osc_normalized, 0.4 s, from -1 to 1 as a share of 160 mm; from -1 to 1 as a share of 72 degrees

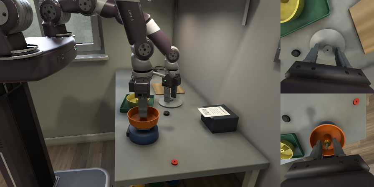R 413 -153 112, 0 -1 -100, -15 -99 1, 36. L 578 107 31, 0 1 -100, 70 71 1, 55. Base. Camera 363 -721 437, 7 91 -41, 100 -8 -2

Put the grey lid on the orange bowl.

[-0.003, -0.003, 0.002, 0.000, 0.002, 0.016, 0.99, 0.000, 0.000, 0.000, 0.000, 0.000, 0.000, -0.16, 0.000, 0.000, 0.000]
